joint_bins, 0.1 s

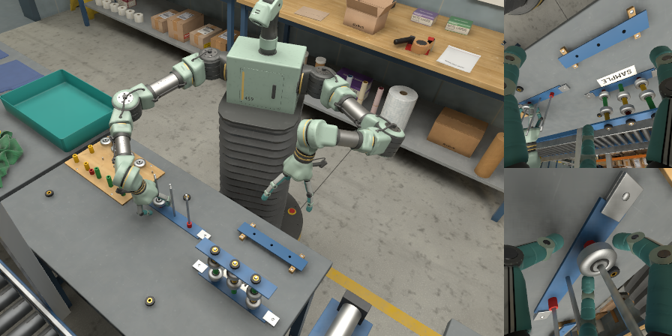R joints 83 40 -100 69 -106 107 16, 504 -287 27, -36 16 -92, -85 36 39, 65, tips 0 -40 146, 35 20 147, -35 20 146. L joints 91 44 -73 106 -126 117 91, 505 183 232, 13 -17 -98, 39 91 -11, 142, tips 0 82 147, 71 -41 147, -71 -41 147. Torso joints 353. Base. Camera 1323 220 1136, -70 -13 -70, -24 97 5

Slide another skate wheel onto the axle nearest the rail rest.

132 130 128 132 128 131 129 116 128 128 128 128 128 128 128 128 128 128 128 128 128 128 128 128 255 128 128 128 128 128 128 128 128 128 128 128 128 128
